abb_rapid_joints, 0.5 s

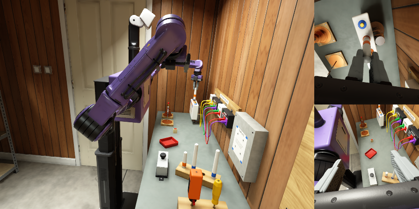R joints 137 98 94 109 116 127 -84, 276 -323 579, 2 87 -49, 100 -2 0, 94. L joints 151 61 13 67 -29 -101 -97, 483 605 314, 0 0 -100, 91 -41 0, 17. Torso joints 833. Base. Camera 295 -997 642, -10 95 -30, 99 11 5
T_ROB_R: MoveAbsJ [136.8,97.7,94.3,108.5,116.1,127.0,-84.0], vmax, fine, tool0;
T_ROB_R: g_MoveTo 94.0;
T_ROB_L: MoveAbsJ [151.4,61.5,13.2,66.7,-28.5,-101.3,-97.5], vmax, fine, tool0;
T_ROB_L: g_MoveTo 17.0;
Set_torso [833.0];
Set_base [0.0,0.0,0.0];

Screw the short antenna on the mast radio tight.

T_ROB_R: MoveAbsJ [136.8,97.9,94.3,108.7,116.2,126.9,-84.0], vmax, fine, tool0;
T_ROB_L: MoveAbsJ [147.3,66.6,24.2,66.4,-33.8,-107.0,-139.4], vmax, fine, tool0;
T_ROB_L: g_MoveTo 0.0;
Set_base [-0.1,0.0,0.0];
